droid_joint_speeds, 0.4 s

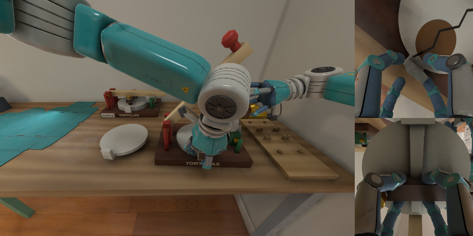R joints 53 25 -38 47 -56 80 43, 536 -73 180, -20 94 -28, -74 5 67, 36, tips 0 -23 123, 24 0 122, 0 26 123, -26 0 123. L joints 77 17 -92 93 -123 78 112, 416 10 62, 31 7 -95, 93 21 31, 40, tips 0 26 123, 26 0 124, 0 -27 123, -27 0 123. Torso joints 560. Base. Head 14 31. Camera 164 22 327, 83 21 -52, 25 -97 0

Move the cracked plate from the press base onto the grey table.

[0.00, 0.00, 0.00, 0.00, 0.00, 0.00, 0.00, 0.83, 0.000, 0.000, 0.000, 0.000, 0.000, 0.000, 0.000, 0.000, 0.000, 0.000, 0.000, 0.000, 0.00, 0.00, 0.00, -0.01, 0.00, 0.00, 0.00, 0.81, 0.000, -0.015, 0.000, -0.017, 0.000, 0.000, 0.000, 0.016, 0.000, 0.000, 0.000, 0.001, 0.000, 0.000, 0.000, 0.000, 0.00, 0.00]
